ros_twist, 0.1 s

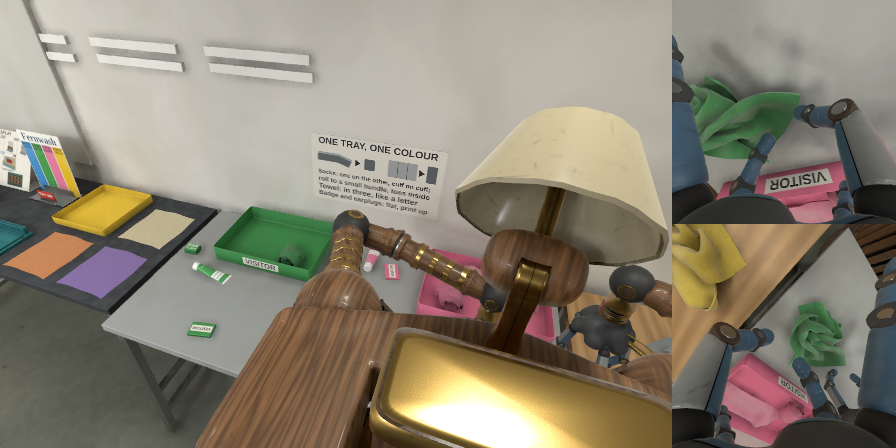R 466 -301 1010, -1 0 -100, 0 100 0, 44, tips 0 -32 179, 143 0 161, 0 31 178, -146 0 157. L 461 -49 883, 0 0 -100, -49 87 0, 44, tips 0 32 179, 146 0 158, 0 -32 179, -145 0 158. Base. Camera -325 87 1908, 75 28 -60, 35 -94 -1

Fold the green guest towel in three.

right_twist: {linear: {x: 0.005, y: 0.002, z: 0.000}, angular: {x: -0.02, y: -0.03, z: 0.00}}
right_gripper: {position: 0.044}
right_thumb: {thumb_x: 0.000, thumb_y: 0.000, thumb_z: 0.000}
right_index: {index_x: 0.000, index_y: 0.000, index_z: 0.000}
right_middle: {middle_x: 0.000, middle_y: 0.000, middle_z: 0.000}
right_ring: {ring_x: 0.000, ring_y: 0.000, ring_z: 0.000}
left_twist: {linear: {x: 0.001, y: 0.000, z: -0.041}, angular: {x: 0.00, y: 0.00, z: 0.00}}
left_gripper: {position: 0.044}
left_thumb: {thumb_x: 0.000, thumb_y: 0.000, thumb_z: 0.000}
left_index: {index_x: 0.000, index_y: 0.000, index_z: 0.000}
left_middle: {middle_x: 0.000, middle_y: 0.000, middle_z: 0.000}
left_ring: {ring_x: 0.000, ring_y: 0.000, ring_z: 0.000}
cmd_vel: {linear: {x: 0.000, y: 0.000}, angular: {z: 0.00}}
